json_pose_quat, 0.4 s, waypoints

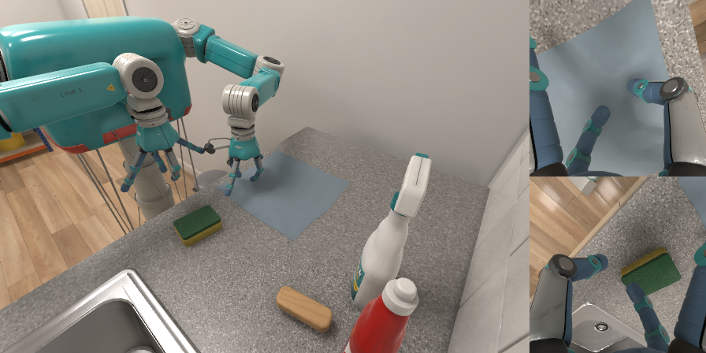R 406 -74 123, -1 0 -100, 100 0 -1, 30, tips 0 -22 123, 96 0 108, 0 22 123, -96 0 108. L 470 107 40, 0 -1 -100, -96 -28 1, 28, tips 0 21 122, 92 0 112, 0 -20 122, -94 0 111. Camera 882 -263 454, -54 59 -60, 74 67 -2
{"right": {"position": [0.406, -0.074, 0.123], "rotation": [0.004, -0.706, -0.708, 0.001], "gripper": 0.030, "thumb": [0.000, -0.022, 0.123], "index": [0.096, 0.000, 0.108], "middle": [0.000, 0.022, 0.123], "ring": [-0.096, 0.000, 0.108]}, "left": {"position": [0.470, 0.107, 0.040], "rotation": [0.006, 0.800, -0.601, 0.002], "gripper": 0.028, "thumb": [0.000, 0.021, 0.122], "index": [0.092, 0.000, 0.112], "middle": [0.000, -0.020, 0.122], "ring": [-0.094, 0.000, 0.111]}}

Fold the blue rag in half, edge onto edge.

{"right": {"position": [0.415, -0.004, 0.088], "rotation": [0.003, -0.706, -0.708, -0.001], "index": [0.096, 0.000, 0.109], "middle": [0.000, 0.021, 0.123], "ring": [-0.096, 0.000, 0.109]}, "left": {"position": [0.450, 0.183, 0.057], "rotation": [0.007, 0.765, -0.645, 0.003], "gripper": 0.027, "thumb": [0.000, 0.022, 0.123], "index": [0.098, 0.000, 0.107], "middle": [0.000, -0.021, 0.124], "ring": [-0.096, 0.000, 0.108]}}
